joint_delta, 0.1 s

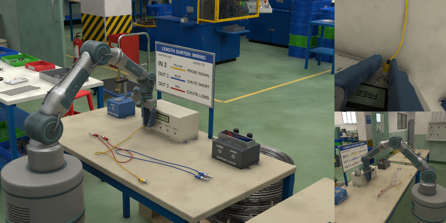R joints 16 42 83 0 55 6, 639 -176 872, 0 1 -100, 38 92 1, 22. Torso joints 103. Base. Camera -1452 -1263 1735, 86 40 -32, 42 -91 1

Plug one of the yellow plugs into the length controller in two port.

R500499500499500501501 B500500500
